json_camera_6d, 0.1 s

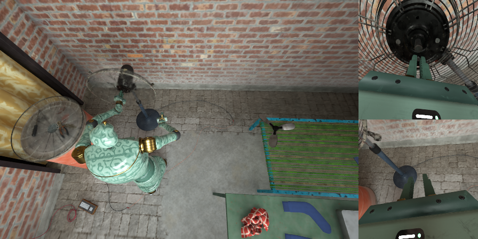R -198 -39 1807, -11 -40 91, 98 -20 3, 24. L -602 -287 1645, 4 -92 39, 54 35 76, 9. Base. Camera 2359, -4 -40 -91
{"right": {"position": [-0.198, -0.039, 1.807], "rotation": [-0.168, -0.896, -0.412, 0.980, -0.196, 0.028], "gripper": 0.024}, "left": {"position": [-0.602, -0.287, 1.645], "rotation": [0.839, -0.187, -0.511, 0.543, 0.350, 0.764], "gripper": 0.009}, "base": [0.000, 0.000, 0.000]}

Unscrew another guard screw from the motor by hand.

{"right": {"position": [-0.198, -0.039, 1.806], "rotation": [-0.168, -0.895, -0.413, 0.980, -0.196, 0.027], "gripper": 0.024}, "left": {"position": [-0.603, -0.287, 1.644], "rotation": [0.489, -0.331, -0.807, 0.872, 0.220, 0.438], "gripper": 0.000}, "base": [0.000, 0.000, 0.000]}
